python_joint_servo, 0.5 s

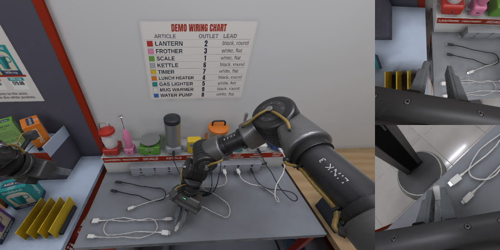R joints 93 2 -132 90 -28 32 -142, 397 14 67, -48 30 -82, 54 84 0, 12. L joints 121 71 -123 125 -56 -13 -55, 506 408 246, 50 -13 -86, -25 -97 0, 30. Torso joints 841. Base. Head -3 36. Camera 138 -2 693, 81 -4 -59, -5 -100 0
right.servo_j([1.622, 0.031, -2.306, 1.578, -0.485, 0.552, -2.486])
right.gripper.move(0.012)
left.servo_j([2.105, 1.246, -2.147, 2.174, -0.984, -0.224, -0.959])
left.gripper.move(0.030)
torso.move(0.841)
base.move(0.000, 0.000, 0.000)
head.move(-0.052, 0.628)

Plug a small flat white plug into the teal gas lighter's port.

right.servo_j([1.659, 0.469, -2.162, 1.828, -0.505, 0.287, -2.120])
right.gripper.move(0.007)
left.servo_j([2.105, 1.248, -2.148, 2.175, -0.984, -0.225, -0.961])
